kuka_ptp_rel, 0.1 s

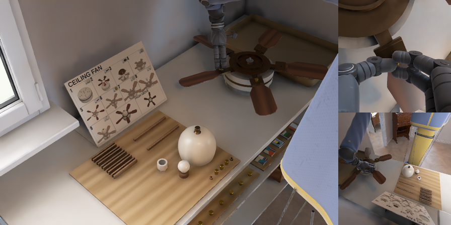R joints 85 13 -130 39 -75 45 -28, 898 -250 931, -37 14 -92, -73 57 38, 0, tips 0 -8 157, 15 5 159, -15 5 160. Torso joints 916. Base. Camera -250 747 1996, 64 -39 -66, -55 -84 -3

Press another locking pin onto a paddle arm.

; hold
